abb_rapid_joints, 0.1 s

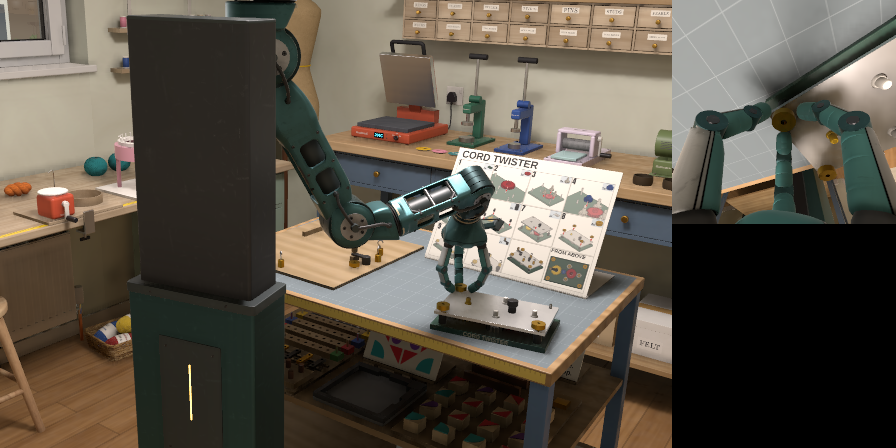R joints 50 21 88 38 -94 115, 412 -291 57, 0 -1 -100, -92 -40 0, 33, tips 0 -24 153, 21 12 152, -21 12 153. Torso joints 767. Base. Camera -1104 -643 651, 88 37 -29, 40 -92 2
MoveAbsJ [49.9,21.1,88.1,37.8,-94.1,114.7], vmax, fine, tool0;
g_MoveTo 32.6;
Set_thumb [0.0,-24.5,152.6];
Set_index [21.4,12.4,152.1];
Set_middle [-21.3,12.3,152.8];
Set_torso [766.7];
Set_base [0.0,0.0,0.0];

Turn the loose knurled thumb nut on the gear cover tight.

MoveAbsJ [50.3,25.9,80.0,41.6,-105.3,96.9], vmax, fine, tool0;
Set_index [21.4,12.8,152.1];
Set_middle [-21.0,12.6,152.9];
